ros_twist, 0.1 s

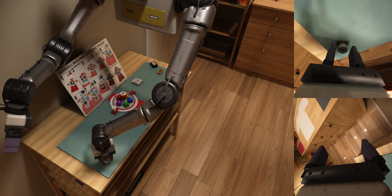R 731 -110 372, 62 11 -78, -40 -80 -44, 94. L 479 31 46, 0 0 -100, -77 64 1, 38. Base. Camera 888 495 999, -62 -37 -69, -51 86 0

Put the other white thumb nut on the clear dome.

right_twist: {linear: {x: 0.000, y: 0.000, z: 0.000}, angular: {x: 0.00, y: 0.00, z: 0.00}}
right_gripper: {position: 0.094}
left_twist: {linear: {x: -0.001, y: 0.003, z: -0.022}, angular: {x: 0.00, y: 0.00, z: 0.00}}
left_gripper: {position: 0.019}
cmd_vel: {linear: {x: 0.000, y: 0.000}, angular: {z: 0.00}}
